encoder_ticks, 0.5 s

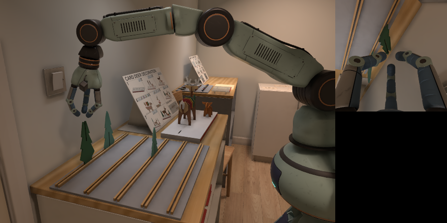R joints -17 50 41 -7 69 20, 688 197 198, 23 0 -97, 97 -2 23, 21, tips 0 -19 146, 16 9 147, -16 9 147. Torso joints 285. Base. Camera 205 824 422, 29 -91 -29, -95 -30 0
1849,2616,2519,1972,2834,2275,21,0,-19,146,16,9,147,-16,9,147,285,0,0,2048

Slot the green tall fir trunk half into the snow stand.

1846,2624,2517,1972,2826,2278,21,0,-19,147,16,9,147,-16,9,147,285,0,0,2048
